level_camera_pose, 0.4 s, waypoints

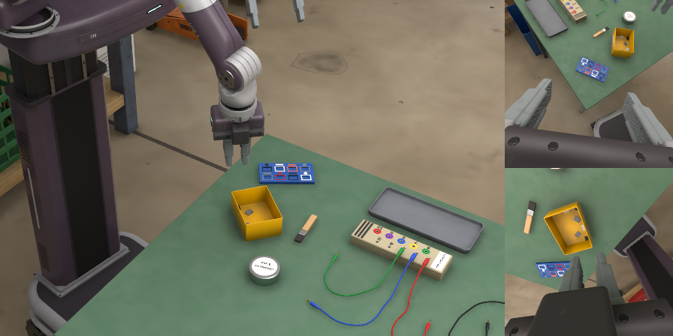R -7 1008 1300, -1 99 15, -99 2 -16, 21. L 78 903 1664, 20 74 -64, -96 2 -27, 94. Camera 1204, 1 62 78, 100 -2 0
R498752575499599515401502484021 L519726666520574436404502473094

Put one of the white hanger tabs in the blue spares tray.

R510761576501600500404501471021 L520726666520574436404502473094
